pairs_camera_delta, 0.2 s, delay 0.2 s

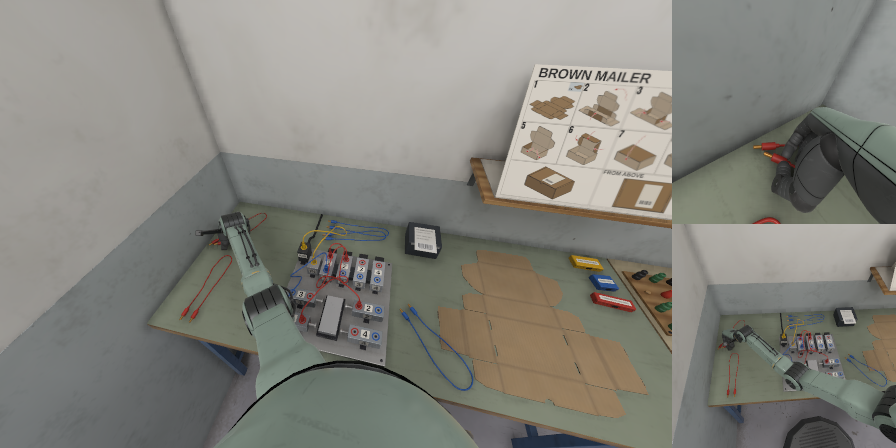R -455 80 976, -33 72 61, -28 -69 67, 0, tips 23 43 128, 25 67 130, 8 52 86, -13 49 76. Base. Head 7 46. Camera 755, 0 -70 -72

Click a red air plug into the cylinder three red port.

position x=+0 y=+0 z=+0 thumb thumb_x=+2 thumb_y=+24 thumb_z=-14 index index_x=+5 index_y=-24 index_z=-16 middle middle_x=+0 middle_y=+0 middle_z=-6 ring ring_x=+0 ring_y=+0 ring_z=-4 | base forward=+0 left=+0 turn_left=+0.0
